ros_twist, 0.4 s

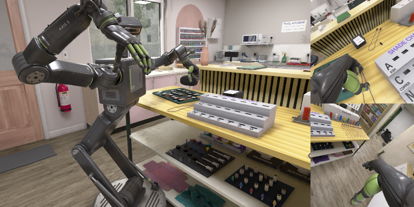R 289 -423 351, 0 0 -100, 100 0 0, 96, tips 15 -12 123, 21 106 124, 4 106 125, -13 107 122, -28 104 102. L 374 317 198, 12 -22 -97, -59 -80 11, 27, tips 15 -18 124, 15 -76 125, 6 -44 74, -10 -40 66, -21 -39 60. Base. Camera 582 -987 421, -34 90 -28, 94 35 -2

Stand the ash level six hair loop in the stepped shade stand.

right_twist: {linear: {x: -0.001, y: 0.001, z: 0.001}, angular: {x: 0.00, y: 0.00, z: 0.00}}
right_gripper: {position: 0.096}
right_thumb: {thumb_x: 0.000, thumb_y: 0.000, thumb_z: 0.000}
right_index: {index_x: 0.000, index_y: 0.000, index_z: 0.000}
right_middle: {middle_x: 0.000, middle_y: 0.000, middle_z: 0.000}
right_ring: {ring_x: 0.000, ring_y: 0.000, ring_z: 0.000}
right_little: {little_x: 0.000, little_y: 0.000, little_z: 0.000}
left_twist: {linear: {x: -0.048, y: 0.212, z: -0.079}, angular: {x: 0.02, y: -0.17, z: 0.67}}
left_gripper: {position: 0.027}
left_thumb: {thumb_x: 0.000, thumb_y: 0.000, thumb_z: 0.000}
left_index: {index_x: 0.000, index_y: 0.000, index_z: 0.000}
left_middle: {middle_x: 0.000, middle_y: 0.000, middle_z: 0.000}
left_ring: {ring_x: 0.000, ring_y: 0.000, ring_z: 0.000}
left_little: {little_x: 0.000, little_y: 0.000, little_z: 0.000}
cmd_vel: {linear: {x: 0.000, y: 0.000}, angular: {z: 0.000}}
